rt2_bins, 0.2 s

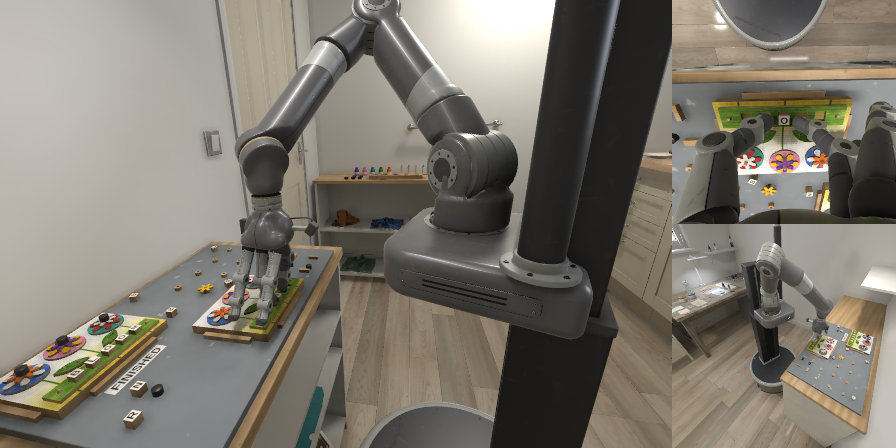R 394 182 66, -1 3 -100, -28 96 3, 25, tips 0 -27 176, 30 114 166, 0 22 178, -30 110 169. Base. Camera -38 593 401, 52 -79 -32, -84 -54 -5

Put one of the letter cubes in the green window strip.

0 139 124 142 128 128 128 211 128 129 129 128 131 125 128 129 128 128 132 125 128 128 128
